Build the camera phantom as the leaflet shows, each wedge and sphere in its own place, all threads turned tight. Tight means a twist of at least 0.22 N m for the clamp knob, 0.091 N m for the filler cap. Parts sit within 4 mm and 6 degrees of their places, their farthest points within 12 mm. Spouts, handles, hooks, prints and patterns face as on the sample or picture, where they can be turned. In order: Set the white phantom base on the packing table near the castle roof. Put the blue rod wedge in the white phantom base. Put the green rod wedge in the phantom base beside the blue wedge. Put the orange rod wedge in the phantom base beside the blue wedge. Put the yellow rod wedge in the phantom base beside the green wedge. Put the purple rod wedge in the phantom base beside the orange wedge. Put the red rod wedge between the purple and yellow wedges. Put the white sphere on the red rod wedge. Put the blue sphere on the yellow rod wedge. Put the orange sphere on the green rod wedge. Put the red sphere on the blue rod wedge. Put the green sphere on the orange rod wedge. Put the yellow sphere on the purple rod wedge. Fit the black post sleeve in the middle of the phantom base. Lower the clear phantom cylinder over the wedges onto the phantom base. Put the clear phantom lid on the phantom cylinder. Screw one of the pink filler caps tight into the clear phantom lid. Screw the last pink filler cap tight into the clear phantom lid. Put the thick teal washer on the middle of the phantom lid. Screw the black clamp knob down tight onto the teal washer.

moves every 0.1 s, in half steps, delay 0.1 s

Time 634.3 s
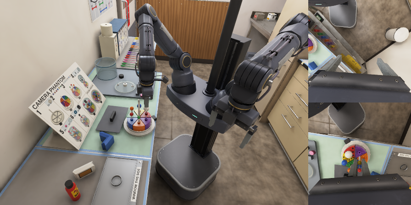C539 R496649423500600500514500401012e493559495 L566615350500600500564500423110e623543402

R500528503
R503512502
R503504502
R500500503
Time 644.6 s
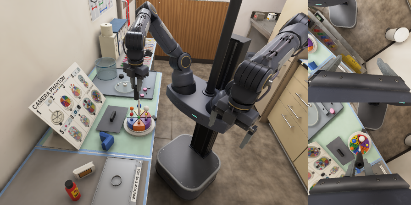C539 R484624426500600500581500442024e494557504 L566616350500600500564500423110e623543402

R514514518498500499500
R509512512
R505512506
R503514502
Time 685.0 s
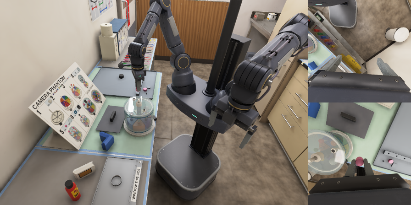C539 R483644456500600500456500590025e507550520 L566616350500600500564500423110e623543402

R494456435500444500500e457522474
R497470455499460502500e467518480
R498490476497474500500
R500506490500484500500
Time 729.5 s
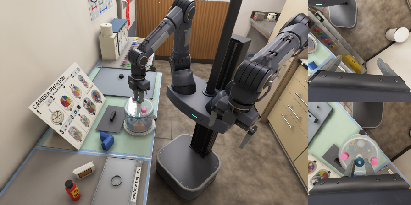C539 R487643429500600500570500429029e537545474 L566616350500600500564500423110e623543402

R502516504
R500514503e503506487
R502510504
hold
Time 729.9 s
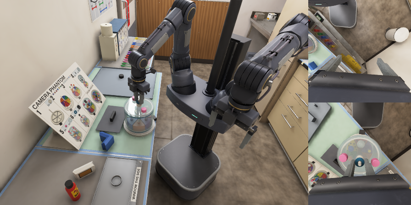C539 R487646429500600500570500429029e537546473 L566616350500600500564500423110e623543402

hold
R502500504500500500510
hold
hold
hold
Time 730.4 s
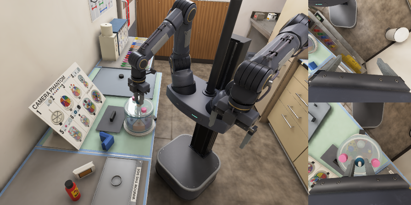C539 R487647429500600500570500429036e537546473 L566616350500600500564500423110e623543402

hold
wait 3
R502488501
R502476501
R499456502500496500500
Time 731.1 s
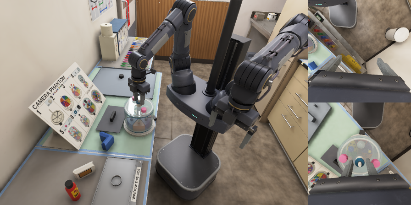C539 R487646429500600500570500429039e537545473 L566616350500600500564500423110e623543402

R499442504500492500516
R496448515500490500500
R492464527500488500500
R486486545500488500500
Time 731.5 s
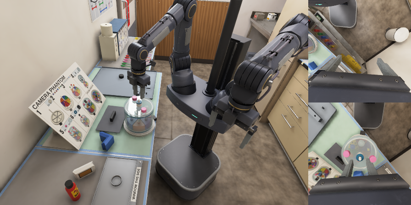C539 R486635431500600500575500433047e537543481 L566616350500600500564500423110e623543402

R480508563500488500500
R470522585500486500500e480492545
R464530603500482500500e477492553
R462534615500480500500e472494559
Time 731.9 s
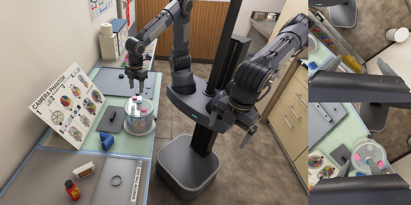C539 R482636443500600500580500440055e535541489 L566616350500600500564500423110e623543402

R461534616500480500500
R461534616500480500500
R460534618502480501500
R459534620502480501500
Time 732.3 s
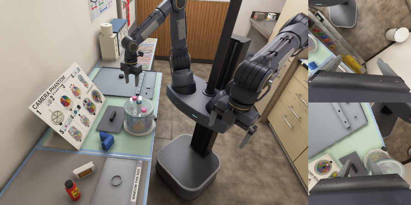C539 R473645471500600499589499455055e527541505 L566616350500600500564500423110e623543402

R461534614500480500500
R460534615500480500500
R461534616502480501500
R460534618502478501500
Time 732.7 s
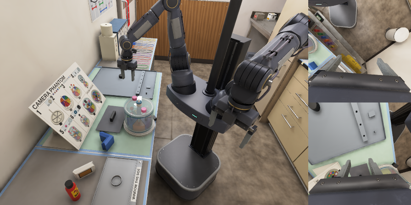C539 R465652493501600499594499467055e522542509 L566616350500600500564500423110e623543402

R460534615502478501500
R460534615502480501500e440526492
R459534620500480500500e434532500
R460534621499478502500e430538512
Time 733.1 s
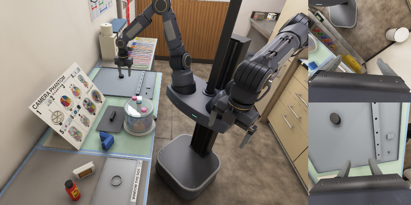C539 R456659519501600500598499482055e511546509 L566616350500600500564500423110e623543402

R463534618500478503500e432542523
R463534610502480501500
R469528597502484501500
R476524580502486501500
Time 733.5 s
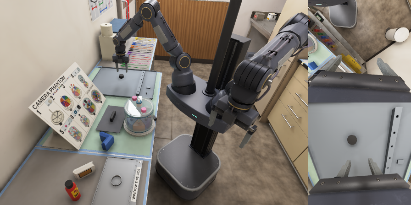C539 R448667544500600499600500498055e497556514 L566615350500600500564500423110e623543402

R485520556500490500500
R490526533500492500500
R496534515502494501500
R500532503500496503500
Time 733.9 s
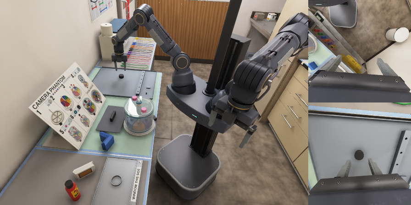C539 R443674558501600500600499507055e488565520 L566615350500600500564500423110e623543402

R503522500
R504512501
R502504501
hold
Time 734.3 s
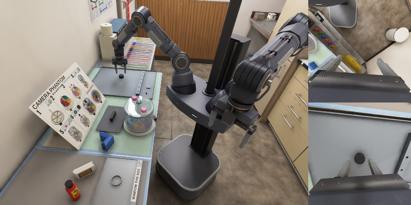C539 R443679558500600500600500508055e486566521 L566615350500600500564500423110e623543402

hold
R503498500
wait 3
R504498498
hold
hold
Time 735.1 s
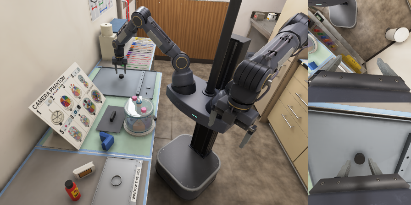C539 R443679558500600500600500508055e486566521 L566615350500600500564500423110e623543402

hold
R501506498500500500493
R501516498
R501528498
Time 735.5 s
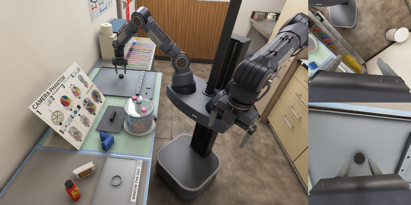C539 R443680557500600500600500508055e486566521 L566615350500600500564500423110e623543402

R503534500
R503530500
R503520500
R503508500
